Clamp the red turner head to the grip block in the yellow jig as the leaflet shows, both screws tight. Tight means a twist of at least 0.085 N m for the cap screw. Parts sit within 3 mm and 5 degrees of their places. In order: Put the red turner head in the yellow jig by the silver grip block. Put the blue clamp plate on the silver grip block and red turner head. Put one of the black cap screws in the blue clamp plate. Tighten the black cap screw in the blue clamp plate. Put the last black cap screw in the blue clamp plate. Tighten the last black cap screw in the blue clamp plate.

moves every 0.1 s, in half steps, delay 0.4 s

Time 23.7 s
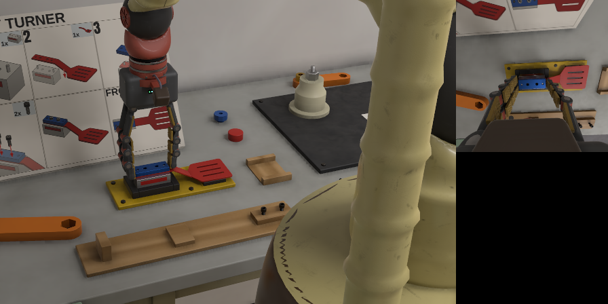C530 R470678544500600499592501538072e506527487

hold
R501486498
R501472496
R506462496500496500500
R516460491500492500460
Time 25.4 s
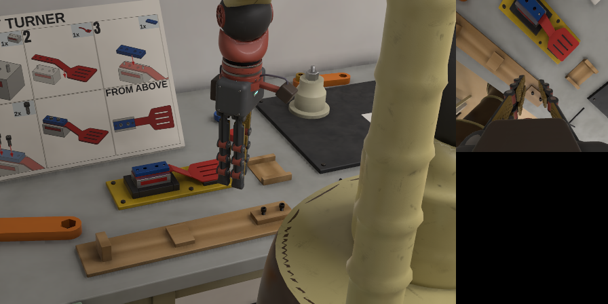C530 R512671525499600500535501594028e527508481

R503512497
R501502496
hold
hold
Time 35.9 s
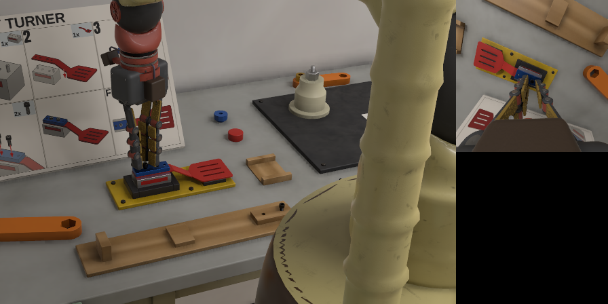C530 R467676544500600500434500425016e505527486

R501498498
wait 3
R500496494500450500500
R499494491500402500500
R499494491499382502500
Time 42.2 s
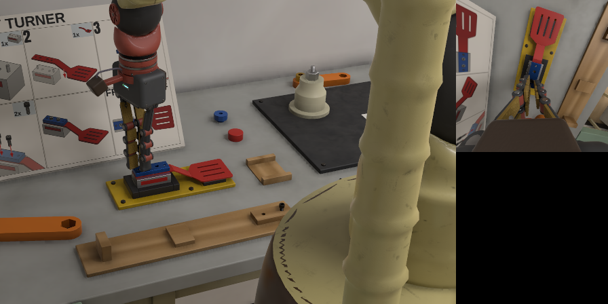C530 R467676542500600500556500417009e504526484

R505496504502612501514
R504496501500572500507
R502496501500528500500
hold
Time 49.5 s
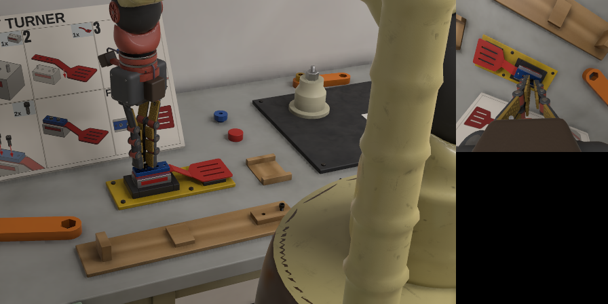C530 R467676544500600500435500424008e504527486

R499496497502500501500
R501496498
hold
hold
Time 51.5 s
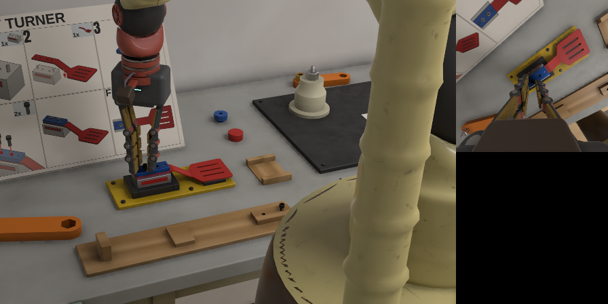C530 R468676541500600500600500504016e505525484

R507496505500380500500
R505498504500380500500
R502498505500378500500
R501496504500378500500
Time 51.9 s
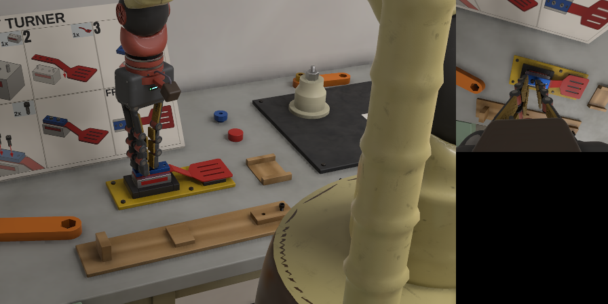C530 R469676542499600500569501572016e506525485

R499496504499380502500
R499498504499380502500
R497498503500380500500
R495496502502380501500
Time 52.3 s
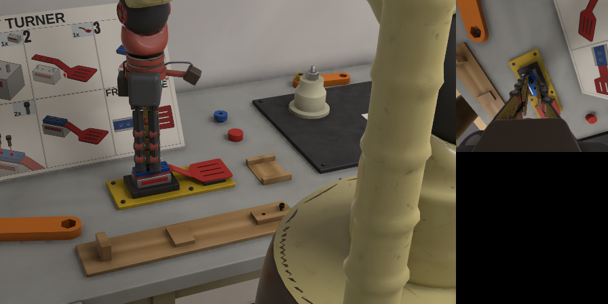C530 R470676543500600499487501599016e506526485

R494494500499380502500
R494494500499380502500
R494496498499388502484
R498498499500428500500
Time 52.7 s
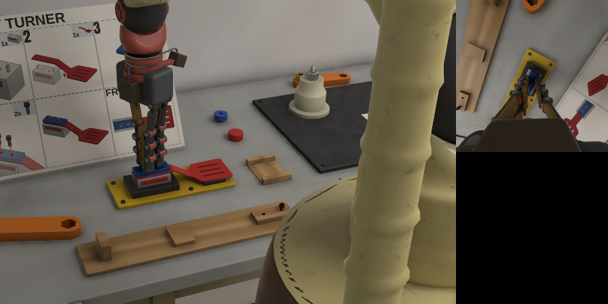C530 R469676544501600499415501553016e506527486

R501496498
R501496498502496501500
Re493504513
hold
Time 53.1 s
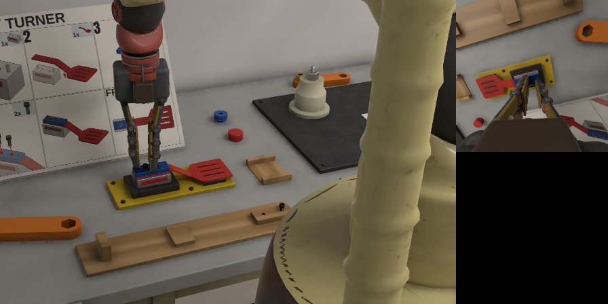C530 R467676544501600500403500474016e505527486

R501496498500508500500
R505496498500550500500
R507496498500594500500
R510496497500616500500
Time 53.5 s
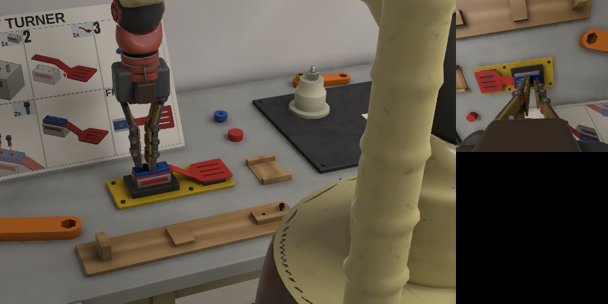C530 R467676544501600500405501470009e505527486

R508496496500620500500
R506496494501620498500
R506496494501620498500
R505496493500620500500
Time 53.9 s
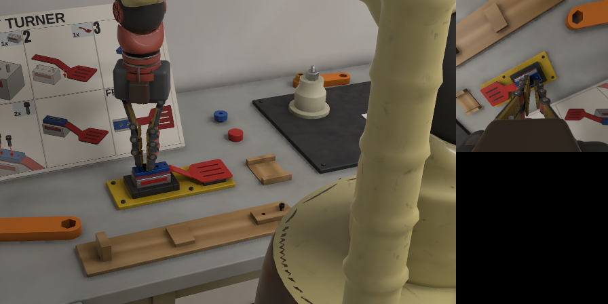C530 R468676544500600500403500526009e505526486

R503496492500620500500
R501496492500620500500
R499498491500620500500
R499498491500620500500
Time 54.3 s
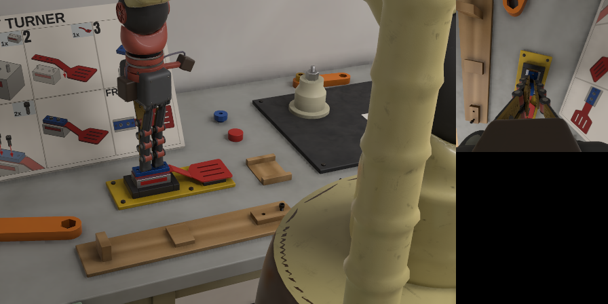C530 R469676544500600500449500586009e506526486

R496498492500620500500
R496498494500622500500
R495498496500622500500
R494498498500620500500
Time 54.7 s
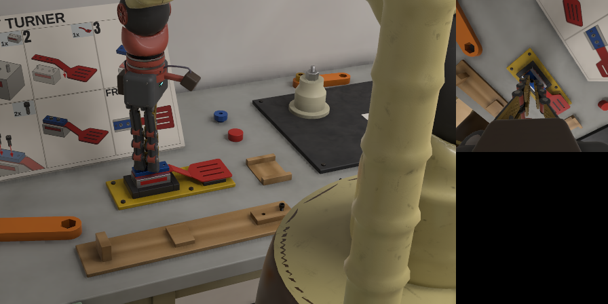C530 R469676542500600500543500590009e506525485

R494498498500620500500
R496498501502620501500
R496498501502620501500
R497498503502620501500
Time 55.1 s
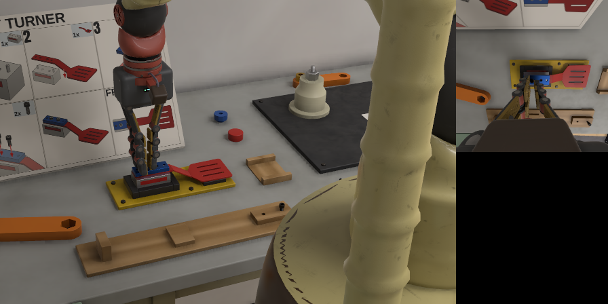C530 R468676541500600500597500523009e505525485

R497498503500620500500
R499498504500620500500
R499498504503620499500
R501498504503622499500
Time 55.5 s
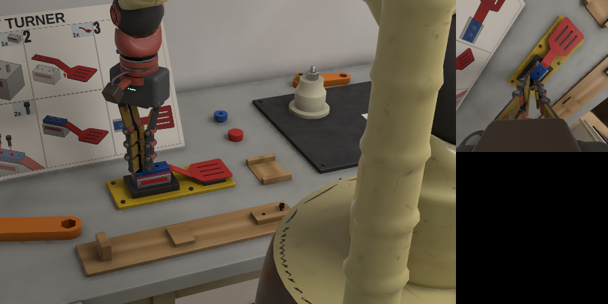C530 R467676541500600500580500440009e504526485

R502498505503622499500
R504498506500620500500
R505498504500612500514
R504498501500572500507
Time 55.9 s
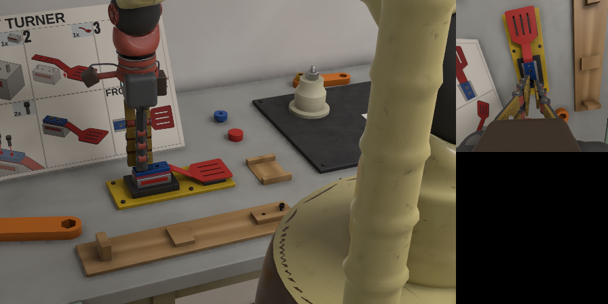C530 R466676543500600500515500401009e504526485

hold
hold
hold
hold
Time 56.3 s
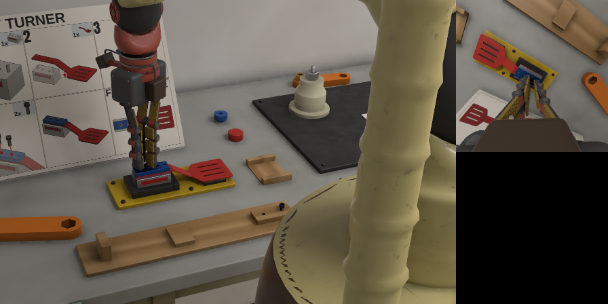C530 R467676544500600500437500422009e504527486

hold
hold
R501494496502452501500
R500494494502402501500
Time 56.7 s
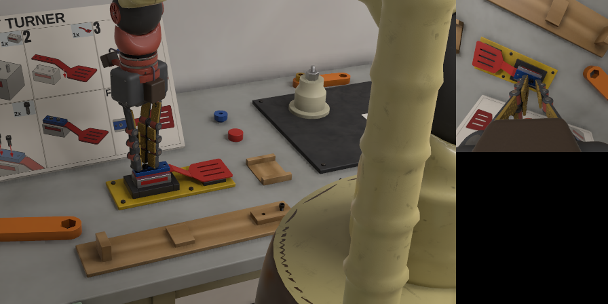C530 R467677544500600500434500425016e504527486

R499494491500382500500
R499496491500380500500
R501496492500380500500
R505496491499380502500
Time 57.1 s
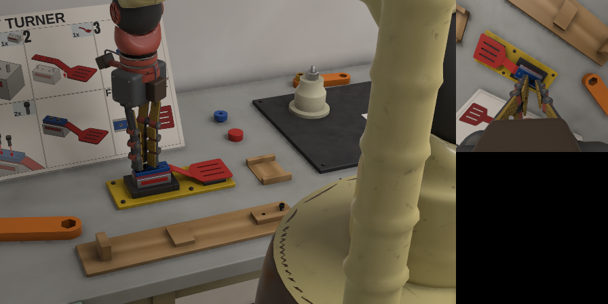C530 R467676544500600501463501407016e504527485

R506496494497380501500
R506496494500378500500
R506496496500378500500
R506496496500380500500
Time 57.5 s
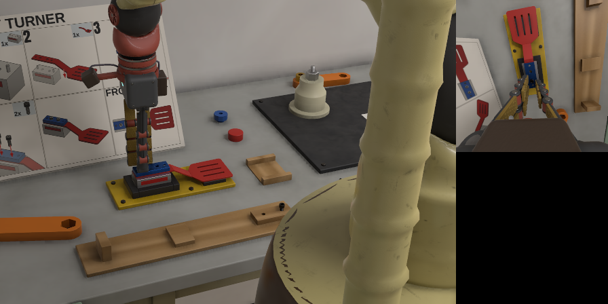C530 R466676542500600501538501408016e504526485

R507496498499380502500
R509498499499380502500
R510496501500380500500
R508496501500380500500
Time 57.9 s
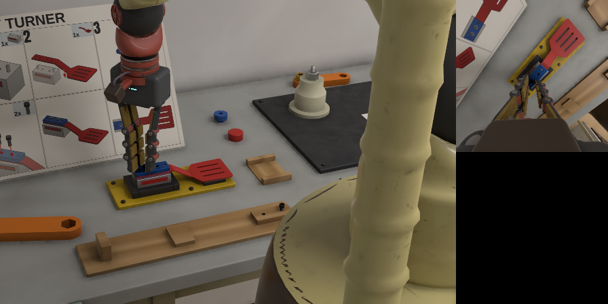C530 R468676541500600500598500482016e505525484

R506496502500380500500
R505498504500380500500
R504498506500380500500
R502496505500378500500
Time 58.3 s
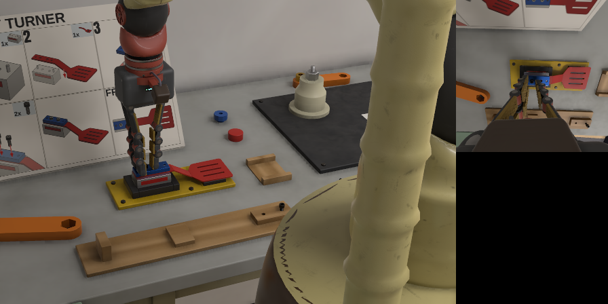C530 R469676542500600500583500556016e506525485

R501496504500378500500
R499496504499380502500
R499496504499380502500
R496496505500380500500
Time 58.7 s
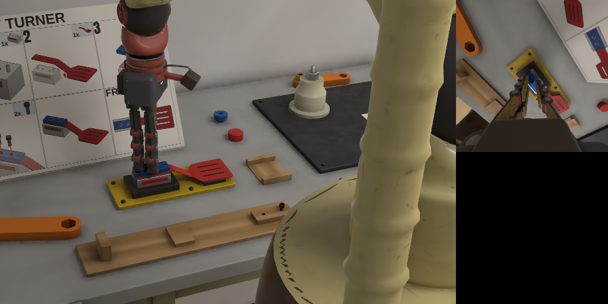C530 R470676543500600500499500600016e506526486

R495496502500380500500
R494496500499380502500
R496496499499380502500
R496496499499388502484
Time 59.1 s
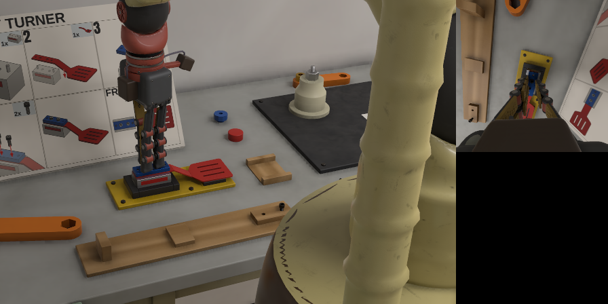C530 R469676544501600500422501562016e506527486

R497498497500428500500
Re493504508
R501498498502496501500
hold
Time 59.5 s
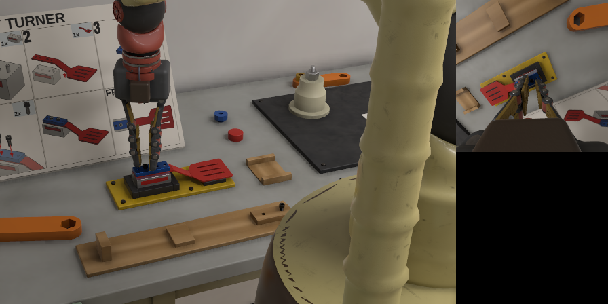C530 R468676545501600500400501491016e505527486

hold
hold
hold
R503496499500508500500
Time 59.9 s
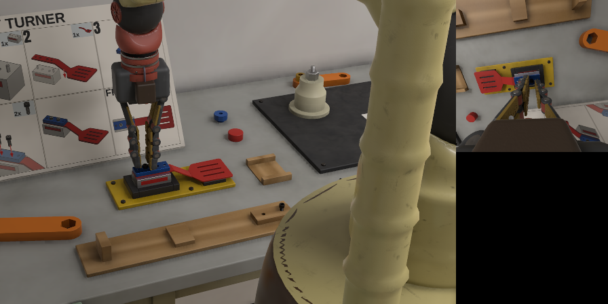C530 R467676545501600500405501470009e505527486

R505496498500548500500
R507496498500594500500
R508496496500616500500
R508496496500620500500
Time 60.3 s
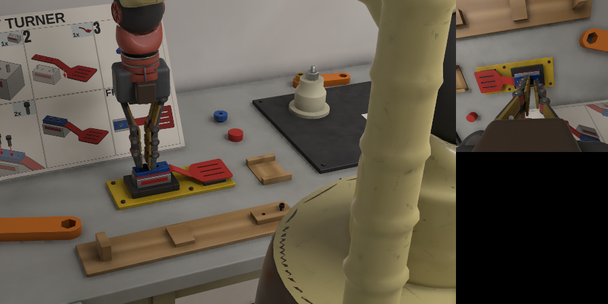C530 R467676545501600500405501470008e505527486

R506496496501620498500
R506496494501620498500
R505496493501620498500
R503496492500620500500
